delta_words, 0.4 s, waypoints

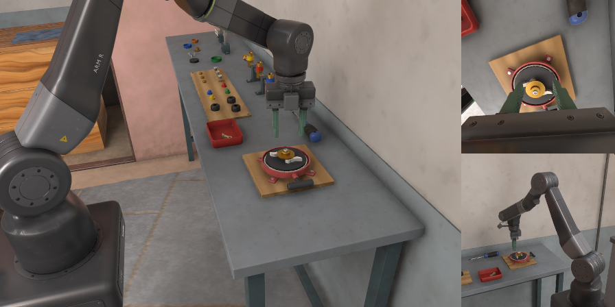R 116 443 790, 0 100 -1, 100 0 -3, 50. Base. Camera 542, -3 53 84, 100 6 0

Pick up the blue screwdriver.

R right 10 up 4 away 32 ccw 46 B500500500
